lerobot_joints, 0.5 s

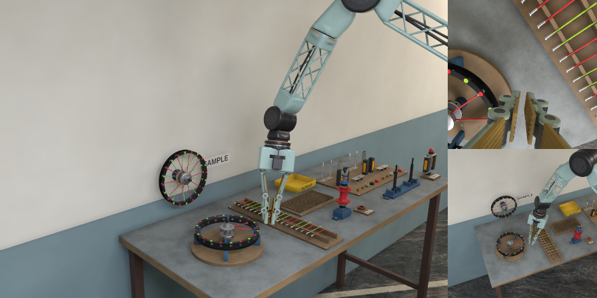R joints 14 54 101 35 29 38, 825 -102 80, 8 27 -96, -99 -10 -11, 10. Torso joints 260. Base. Camera 802 1319 733, 12 -95 -28, -99 -12 0
{"j1.pos": 14.0, "j2.pos": 54.1, "j3.pos": 100.9, "j4.pos": 35.3, "j5.pos": 29.0, "j6.pos": 37.6, "grip.pos": 6, "t1.pos": 259.6, "forward.pos": 0.0, "left.pos": 0.0, "turn_left.pos": 0.0}

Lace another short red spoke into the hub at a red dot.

{"j1.pos": 9.1, "j2.pos": 53.7, "j3.pos": 100.5, "j4.pos": 12.8, "j5.pos": 33.1, "j6.pos": 14.5, "grip.pos": 6, "t1.pos": 259.6, "forward.pos": 0.0, "left.pos": 0.0, "turn_left.pos": 0.0}
